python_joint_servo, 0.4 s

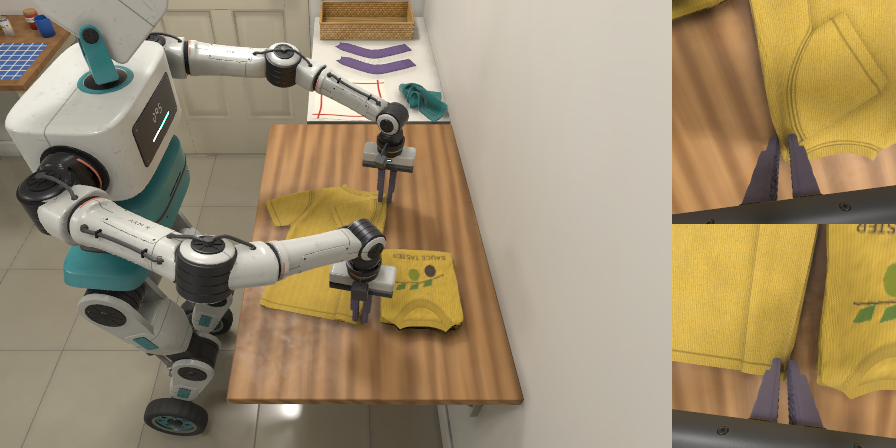R joints 91 26 -112 66 -80 70 -44, 574 -201 21, 0 0 -100, 99 -14 0, 10. L joints 84 13 -102 39 97 -77 -72, 627 182 21, 0 0 -100, -99 13 0, 14. Torso joints 358. Base. Camera 563 -787 956, -5 68 -74, 100 7 0
right.servo_j([1.580, 0.453, -1.956, 1.147, -1.401, 1.224, -0.767])
right.gripper.move(0.010)
left.servo_j([1.465, 0.225, -1.787, 0.679, 1.693, -1.338, -1.255])
left.gripper.move(0.014)
torso.move(0.358)
base.move(0.000, 0.000, 0.000)

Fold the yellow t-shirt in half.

right.gripper.move(0.018)
left.servo_j([1.465, 0.225, -1.787, 0.679, 1.693, -1.338, -1.256])
left.gripper.move(0.018)
